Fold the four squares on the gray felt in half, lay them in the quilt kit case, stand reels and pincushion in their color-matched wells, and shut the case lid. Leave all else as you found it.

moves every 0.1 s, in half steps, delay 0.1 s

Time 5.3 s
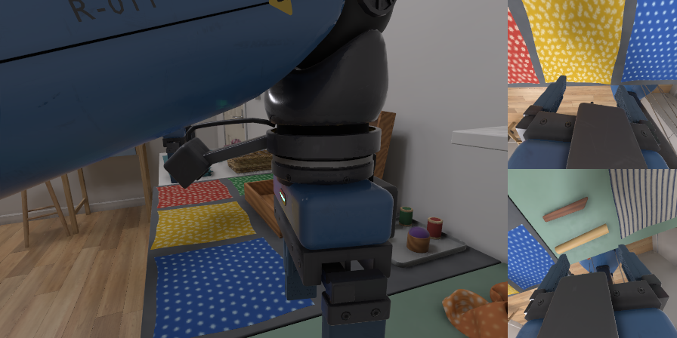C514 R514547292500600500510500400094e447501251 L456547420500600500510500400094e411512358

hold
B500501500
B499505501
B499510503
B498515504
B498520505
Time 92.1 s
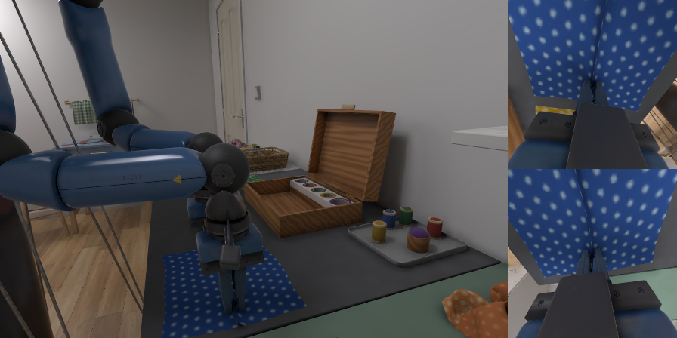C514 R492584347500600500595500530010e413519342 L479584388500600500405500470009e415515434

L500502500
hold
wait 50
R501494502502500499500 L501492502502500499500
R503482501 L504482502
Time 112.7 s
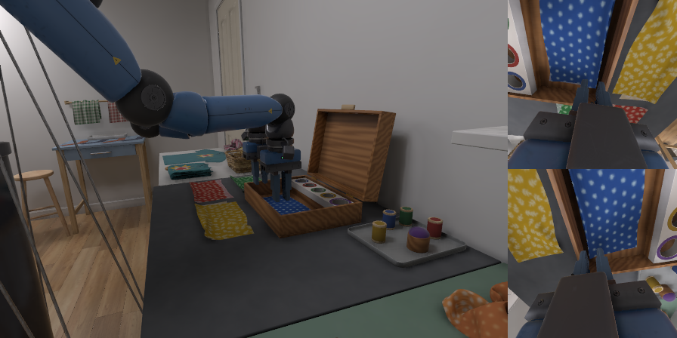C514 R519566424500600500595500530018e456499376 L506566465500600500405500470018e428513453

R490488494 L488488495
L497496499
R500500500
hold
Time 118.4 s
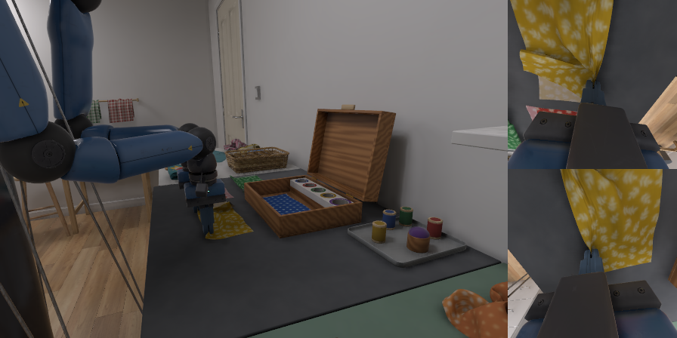C514 R471584417500600500595500530002e421517355 L457584455500600501405501469002e378517447

hold
R503504501
hold
hold
R507490500501500497500 L506488503499502498500
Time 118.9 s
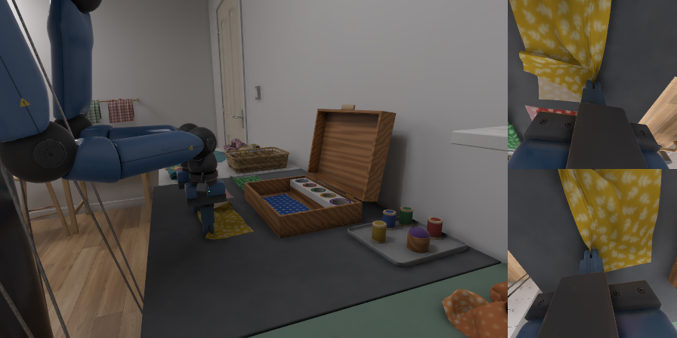C514 R471584417500600500595500530002e421517355 L456584454501600501405501469002e377517447

R511474503501500495500 L516474507501502497500
R514462504503500494500 L523462508503500494500
R515456503502500492500 L524456509502498492500
R518452503502500492500 L527452510502500492500
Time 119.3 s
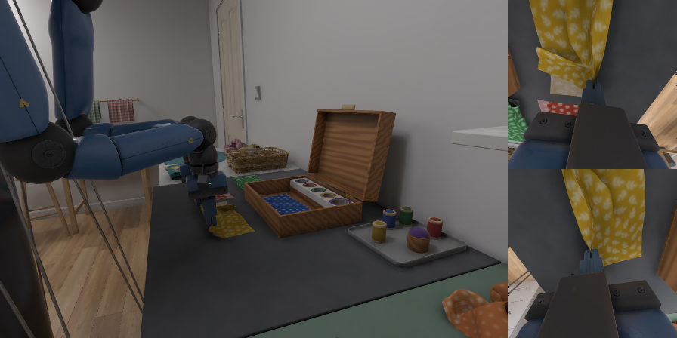C514 R474578417504600502595496530002e421517354 L460578456504600501405504470002e378517447

R519450505502500492500 L529450511503500494500
R525450507502500492500 L532448511503500494500
R530450508500500493500 L532448511503500494500
R533448509501500495500 L534448510503500494500
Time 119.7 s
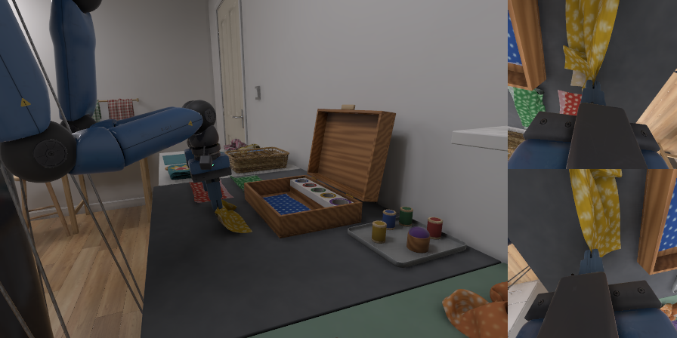C514 R479567419510599504595489530002e422517355 L467566458510599503405510470002e382518447

R537444508503500494500 L537446511502500492500
R541444511502500492500 L539444512502500492500
R541446511500500493500 L539444512503500494500
R543446510501500495500 L539448512503500494500
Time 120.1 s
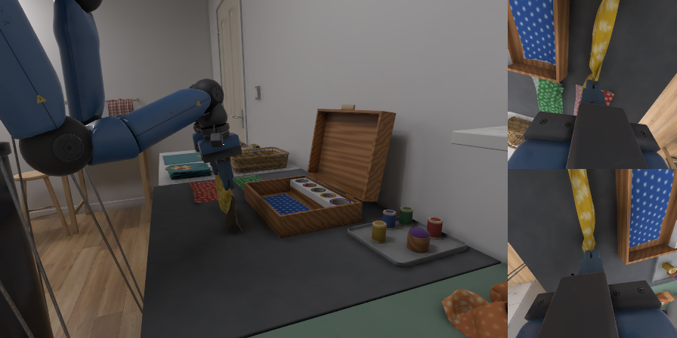C514 R487554421515599506594484530002e426516359 L475554460515599505406516470002e389518448

R543450510501500495500 L541450511
R543452510500500496500 L541452511502500496500
R542452508500500496500 L543452510502500496500
R543454507 L542454508502500496500
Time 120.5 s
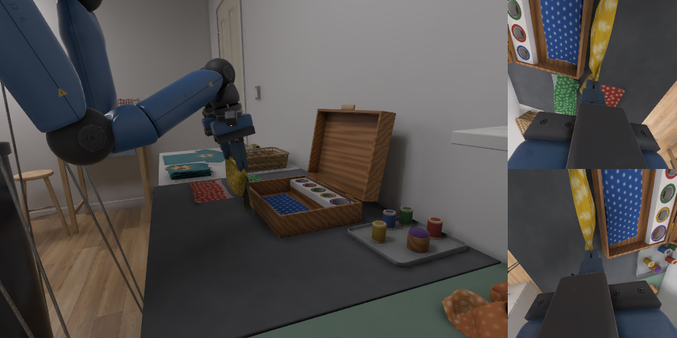C514 R497543423519598506593480530002e432513365 L484543462519598506407520470002e399519449

R543456507502500496500 L543456507
R545466506 L546466508501500497500
R548478507 L549476509
R552488509499500498500 L552490509
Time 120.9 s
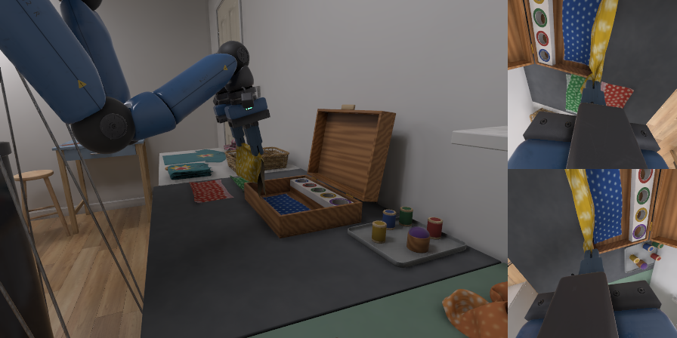C514 R507535425521598508593478530002e440509370 L494535464521598507407522471002e412517451

R559496510 L555498512
R564500511 L563500512
R565500513499500503500 L566498515500500500500
R567498512 L566498515499500503500
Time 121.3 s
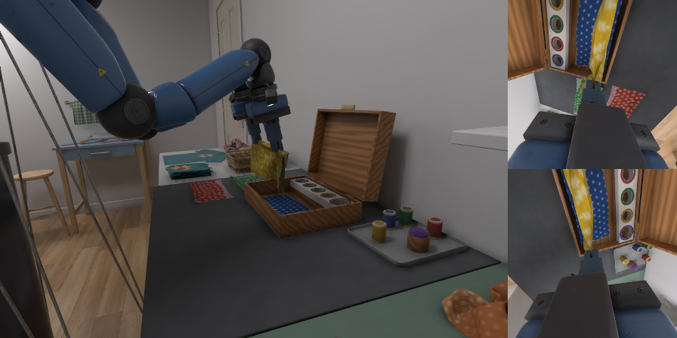C514 R520534427521598507593478530002e449504374 L507534466521598507407522471002e424514453

R564498511 L565500513
R560500512498502501500 L560500512501500502500
R553500511499502503500 L551500512499498503500
R545500511499500503500 L545500511
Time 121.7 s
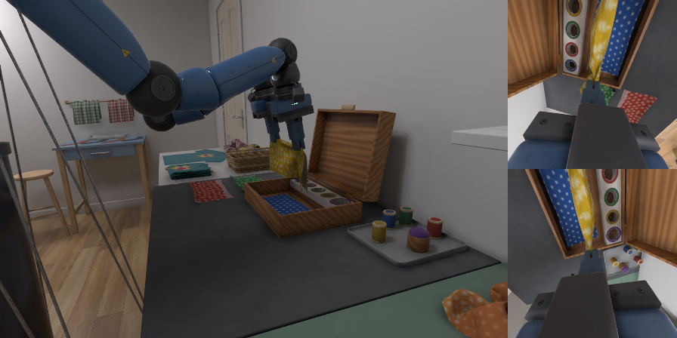C514 R534534430518598506594481530002e459495379 L521534469518598506406519470002e437509455

R540504509 L540504509498500501500
R537506508499500503500 L536508509499500503500
R535508508 L533508509
R529508506498500501500 L527508507501500502500
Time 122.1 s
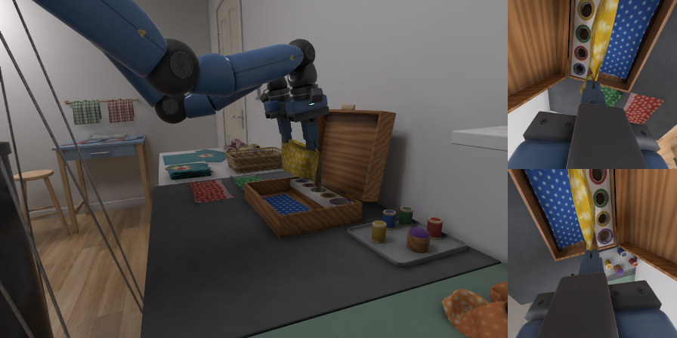C514 R543535432516599506594483530002e468486383 L530535471516599505406517470002e445504456

R519508505498500501500 L519506505
R508504502 L509504504500500500500
R502500499 L501500502
hold
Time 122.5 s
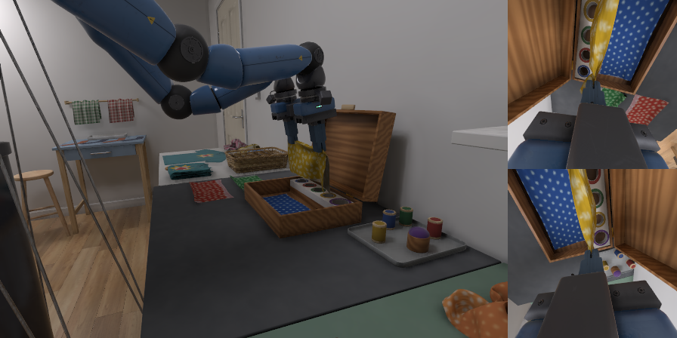C514 R547537433515599505594484530002e472480385 L534536472515599505406516470002e449501457

hold
hold
hold
hold
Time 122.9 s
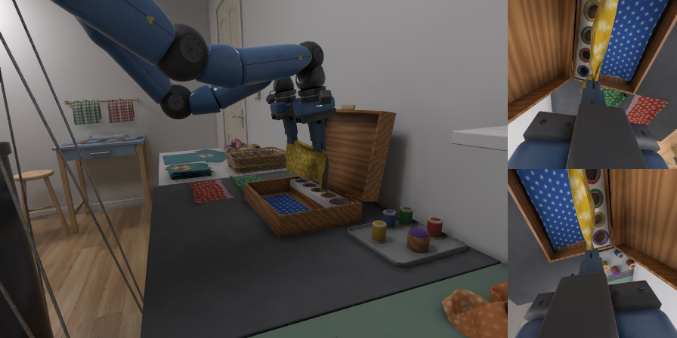C514 R547536433515599505594484530002e472480385 L534536472515599505406516470002e449501457

hold
hold
R498512501500500500500 L498512501
R498524501 L499524503499500503500
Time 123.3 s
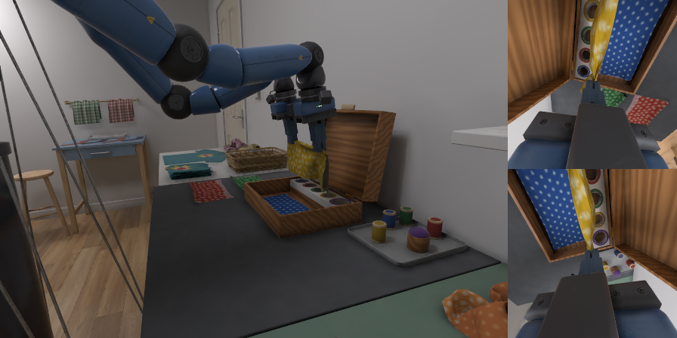C514 R547537433515599505594484530002e472480385 L534536472515599505406516470002e449501457

R501530502 L499532503
R501534502499500503500 L502534503
R501534502 L499534503
R500532500 L499532503501500502500
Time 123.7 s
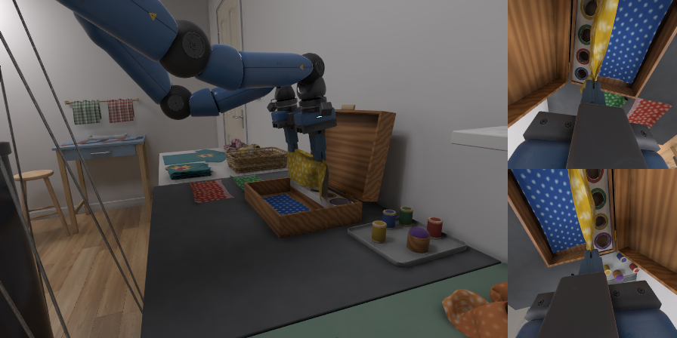C514 R547544434514599505594486530002e473478385 L534544473514599505406515470002e449501457

R496526498498500501500 L496526500
R492522498 L492520498
R488520495 L488520495498500501500
R483520494 L484518496
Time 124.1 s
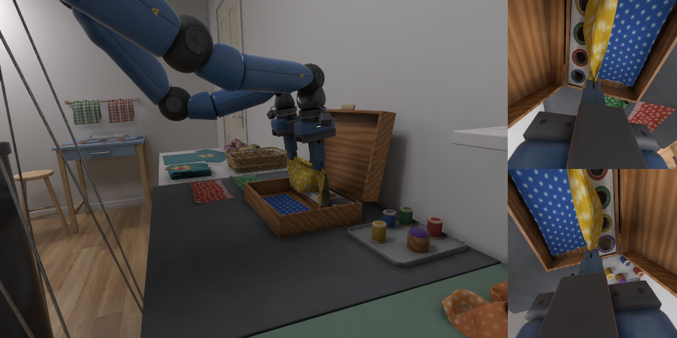C514 R546550434513599504594486530002e474476386 L533550473513599505406514470002e448502457

R480520493499500503500 L481518495
R480520493 L481520495501500502500
R480520493 L480522493
R479524491499500503500 L477524492499500503500
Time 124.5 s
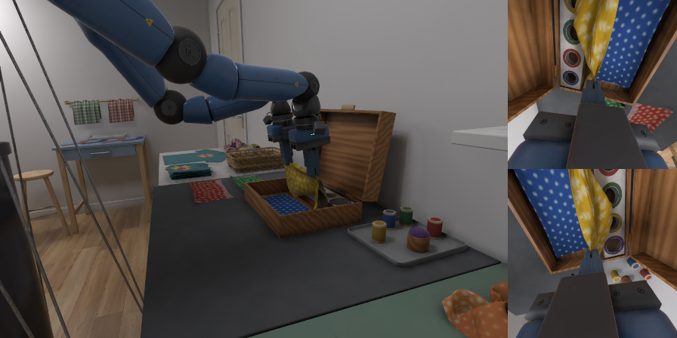C514 R542554432512599504594488530002e471481385 L529554471512599504406512470002e444504457

R476526491 L474524492499500503500
R473526490499500503500 L473526493499500503500
R472528491499500503500 L473526493499500503500
R473528490498500504500 L473526493500500504500
